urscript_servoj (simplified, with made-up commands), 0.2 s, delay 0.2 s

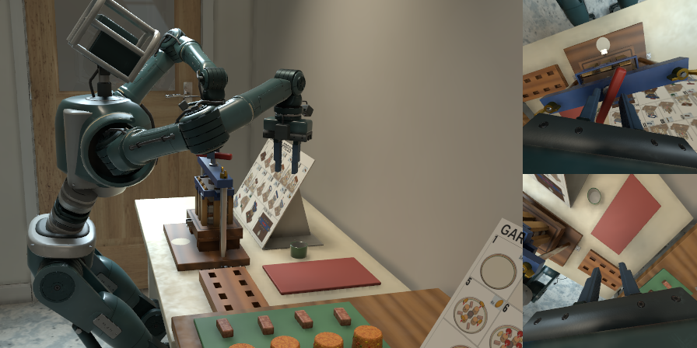R joints 124 58 -103 97 -71 104 -11, 441 -318 301, 0 -1 -100, 77 -64 1, 32. L joints 138 6 -108 103 -44 73 51, 318 -46 281, 0 0 -100, 51 86 0, 34. Torso joints 301. Base. Camera -41 -1652 658, 29 92 -26, 96 -29 3
right: servoj([2.1591, 1.0177, -1.8006, 1.6872, -1.2428, 1.8101, -0.2003])
right: rq_move(180)
left: servoj([2.4064, 0.1007, -1.8791, 1.7897, -0.7628, 1.2725, 0.8892])
left: rq_move(176)
set_torso([0.301])
set_base([0.000, 0.000, 0.0000])

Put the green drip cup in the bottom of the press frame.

right: servoj([2.1591, 1.0168, -1.8006, 1.6870, -1.2427, 1.8103, -0.1998])
left: rq_move(234)
set_base([0.000, 0.000, 0.0001])
